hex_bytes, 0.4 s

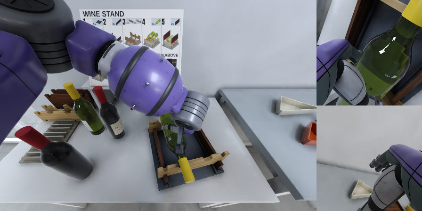R 441 117 215, 22 92 32, 52 -39 76, 96, tips 15 -12 123, 21 106 124, 4 106 125, -13 107 122. L 54 370 252, -53 73 43, -84 -50 -19, 68, tips 15 -10 125, 22 -95 127, 5 -92 125, -12 -91 122. Base. Head 0 43. Camera 513, 0 68 73, 100 0 0

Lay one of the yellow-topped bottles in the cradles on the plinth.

8008008008008008000008008008008008008008008008008008008008757918AD8008008007328157F880A8008008008008008007FF80C7F6800800800800800
